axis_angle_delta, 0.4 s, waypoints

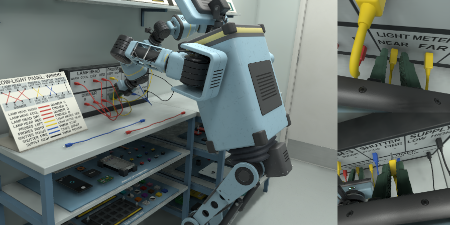R 605 -114 1131, 62 0 -79, -1 -100 0, 11. L 659 52 934, 74 17 -65, 0 -97 -26, 21. Base. Camera -550 1263 1338, 55 -79 -27, -81 -58 5

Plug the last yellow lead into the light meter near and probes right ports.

right position: 0.0 0.0 0.0; gripper: 0.0
left position: -1.1 -0.3 0.9
